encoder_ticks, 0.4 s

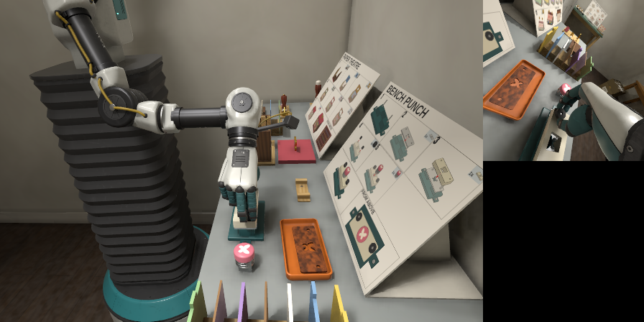R joints 18 20 71 -18 -91 92, 429 -494 69, 0 0 -100, -15 -99 0, 16, tips 11 31 124, 24 61 125, 7 63 125, -10 42 56, -22 42 51. Torso joints 451. Base. Camera 439 -999 460, -3 88 -47, 100 0 -7
2252,2274,2858,1839,1007,3091,16,11,31,124,24,61,125,7,63,125,-10,42,56,-22,42,51,451,0,0,2048

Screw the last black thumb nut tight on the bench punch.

2252,2274,2858,1839,1005,3093,33,13,22,124,24,70,125,7,70,125,-10,40,61,-21,40,54,451,0,0,2048
